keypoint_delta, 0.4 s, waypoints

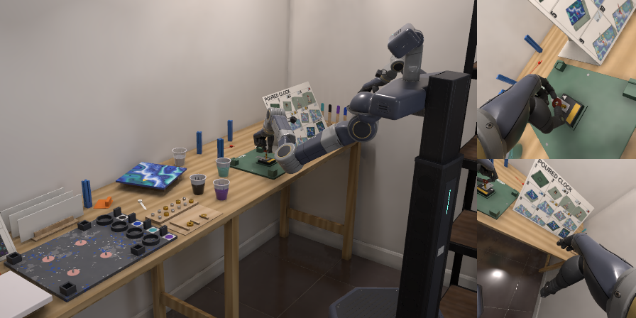R 598 672 2407, 0 100 0, -69 0 72, 96, tips 15 -12 123, 21 106 124, 4 106 125, -13 107 122, -28 104 102. L 126 872 2317, 0 100 0, 40 0 -92, 9, tips 18 -30 106, 18 -63 108, 6 -44 64, -10 -42 57, -22 -41 52. Base. Camera 934, 0 36 93, 100 0 0

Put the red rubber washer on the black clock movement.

R500500500500500500500500500t500500500 L500511500497499508504499492t500497498i501505498m500500500r500501501l500500500
